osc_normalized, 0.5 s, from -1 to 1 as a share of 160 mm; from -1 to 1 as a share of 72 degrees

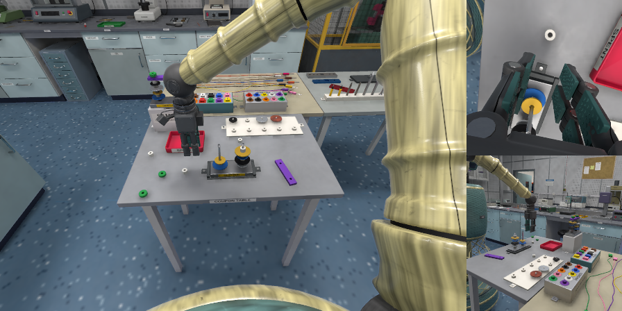R 691 -41 128, 0 0 -100, 97 -23 0, 35. Camera 130 -23 594, 70 -20 -68, -28 -96 0

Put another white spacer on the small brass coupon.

[0.066, 0.315, -0.386, 0.000, 0.000, 0.000, 0.38]
